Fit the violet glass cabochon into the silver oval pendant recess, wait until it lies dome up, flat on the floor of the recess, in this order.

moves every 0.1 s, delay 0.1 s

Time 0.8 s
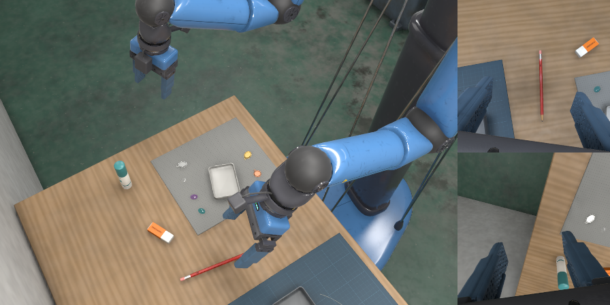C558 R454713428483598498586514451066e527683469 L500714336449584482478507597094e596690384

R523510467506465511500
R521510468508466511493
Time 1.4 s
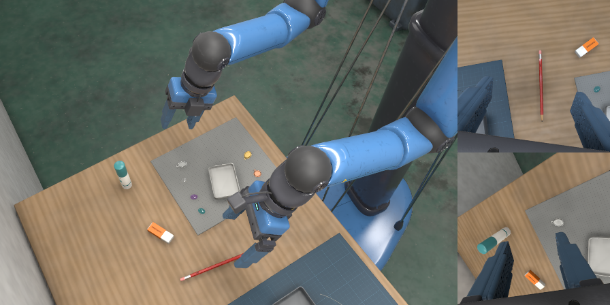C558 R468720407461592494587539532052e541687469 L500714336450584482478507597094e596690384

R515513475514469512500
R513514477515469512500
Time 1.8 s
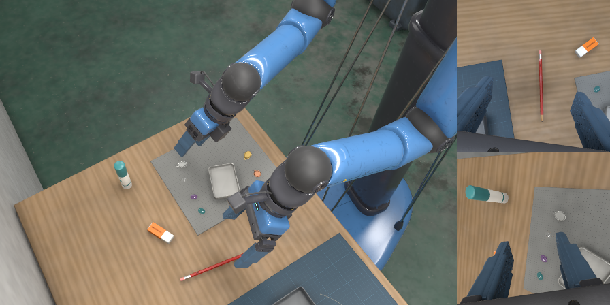C558 R474726396448585492552539576052e546688468 L500714336450584482478507597094e596690384

R511517482519471513500
R510518484520472513500
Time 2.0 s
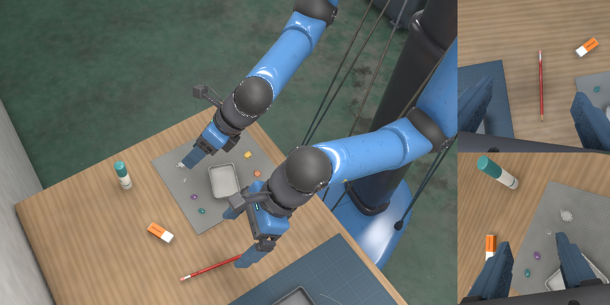C558 R477730392441580491529531590052e548688468 L500714336450584482478507597094e596690384

R508517487518475512500
R506515490516479510500
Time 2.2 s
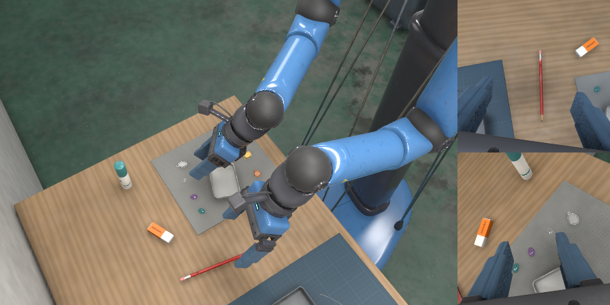C558 R479734388435576490507518598052e549688467 L500714336450584482478507597094e596690384

R504512494513485507500
R503508496508490505500
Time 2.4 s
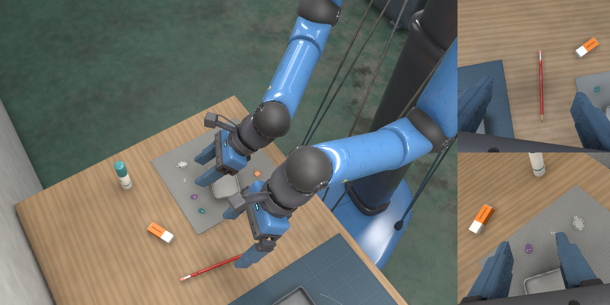C558 R480738386432572489491506599052e550688467 L500714336450584482478507597094e596690384

R501504498504495503500
hold
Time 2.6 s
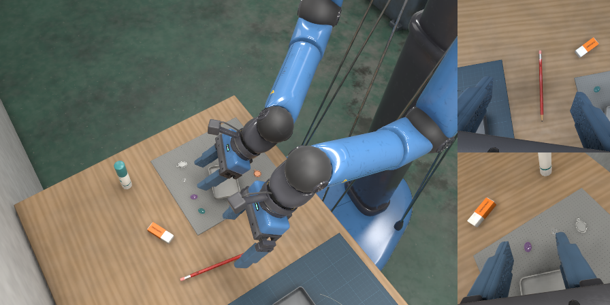C558 R480739386430570489485500599052e550688466 L500714336450584482478507597094e596690384

hold
R500500499500500500469
R495505496
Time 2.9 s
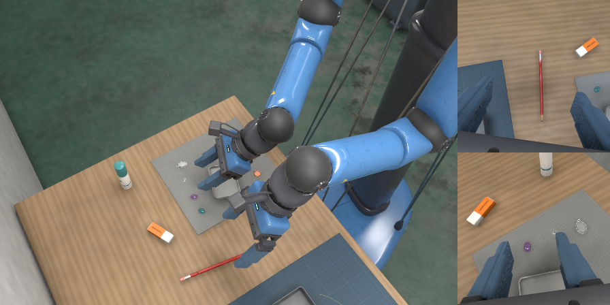C558 R480739386430570489484500599052e550688466 L500714336449584482478507597094e596690384

R490509493500502500500
R488513492500503500500
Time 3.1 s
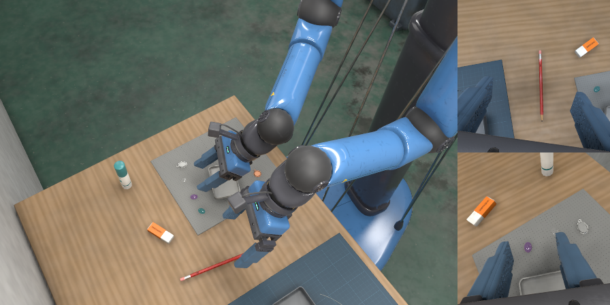C558 R480740385429570489484500599052e550687465 L500714336449584482478507597094e596690384

R488516491499503500500
R491516493499503499500
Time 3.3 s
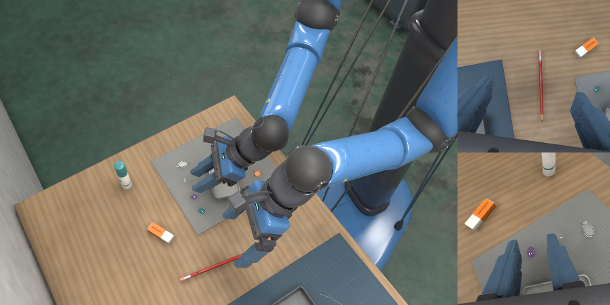C558 R477743383429570491487499599025e548686461 L500714336449584482478507597094e596690384

R494514495500503499500
R497511498500502500500
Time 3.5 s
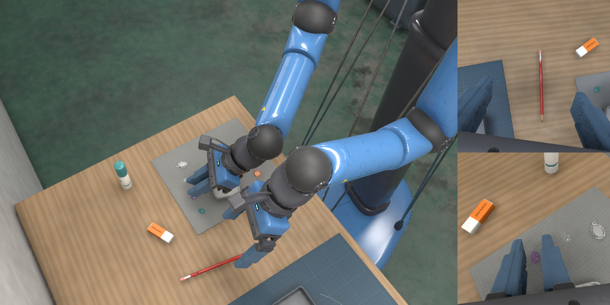C558 R474747381429570492489500599021e546685457 L500714336450585482478507597094e596690384

R499507499500502500500
R500504500500501500500
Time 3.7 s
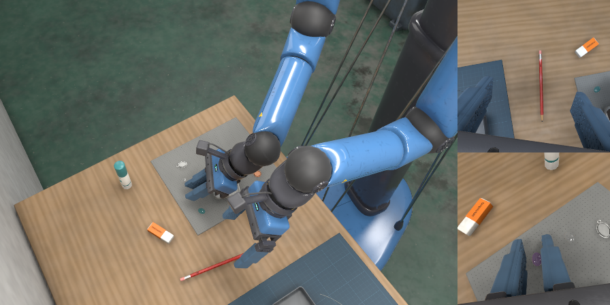C558 R473749381429570493491500600021e545683455 L500714336450584482478507597094e596690384

hold
hold
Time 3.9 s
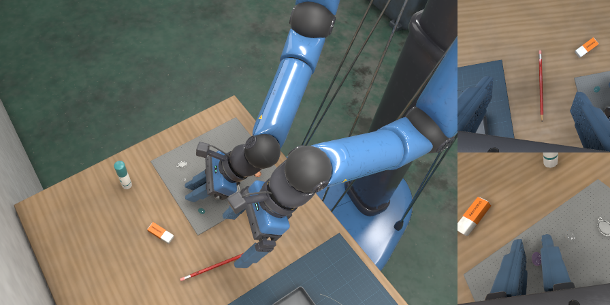C558 R473750380429570494492500600021e544683454 L500714336449584482478507597094e596690384

hold
R500501500
R500503500500501500500
